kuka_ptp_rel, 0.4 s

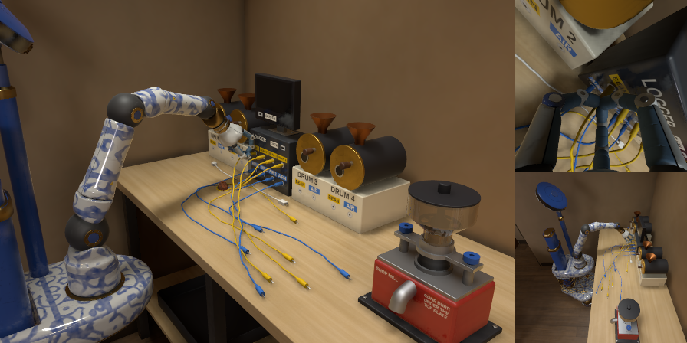R joints -2 20 20 86 -33 40 103, 666 134 106, 66 -2 -76, 30 -91 29, 1, tips 0 -9 133, 5 3 130, -8 6 134. Torso joints 277. Base. Camera -171 -1165 599, 53 78 -34, 83 -56 -1

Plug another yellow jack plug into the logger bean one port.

PTP_REL {A1 -0.03, A2 -1.64, A3 -0.10, A4 2.18, A5 0.11, A6 -0.64, A7 0.57}
GRIP(1.2)
SET_base({forward 0.4, left 0.0, turn_left -0.03})
